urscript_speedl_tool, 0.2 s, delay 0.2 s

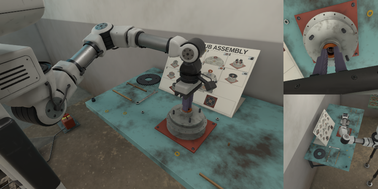R 146 387 480, 1 100 1, -70 1 -72, 16. Base. Camera 500, -5 55 83, 100 9 0

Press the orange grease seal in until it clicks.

speedl(in_tool([0.000, 0.000, -0.035, 0.00, 0.00, 0.00]), a=5)
rq_move(218)
set_base([0.000, 0.000, 0.00])
